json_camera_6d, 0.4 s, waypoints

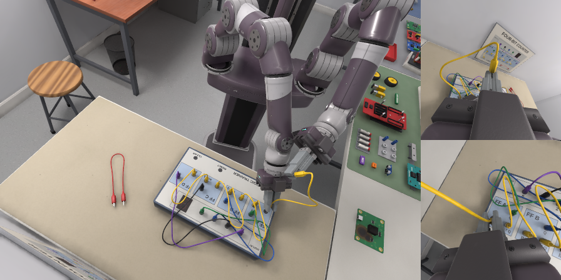R 189 210 749, -3 95 32, -98 3 -18, 11. L 206 83 593, -67 70 -26, -69 -71 -13, 3. Base. Camera 806, 12 -55 -83
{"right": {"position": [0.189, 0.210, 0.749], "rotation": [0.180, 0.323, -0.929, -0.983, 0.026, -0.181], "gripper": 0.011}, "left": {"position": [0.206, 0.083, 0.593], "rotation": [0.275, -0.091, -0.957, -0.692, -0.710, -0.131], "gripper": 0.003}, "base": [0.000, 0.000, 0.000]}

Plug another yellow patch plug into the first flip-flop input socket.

{"right": {"position": [0.188, 0.221, 0.752], "rotation": [0.180, 0.322, -0.929, -0.983, 0.026, -0.181], "gripper": 0.000}, "left": {"position": [0.206, 0.083, 0.593], "rotation": [0.275, -0.091, -0.957, -0.692, -0.710, -0.131], "gripper": 0.000}, "base": [0.000, 0.000, 0.000]}
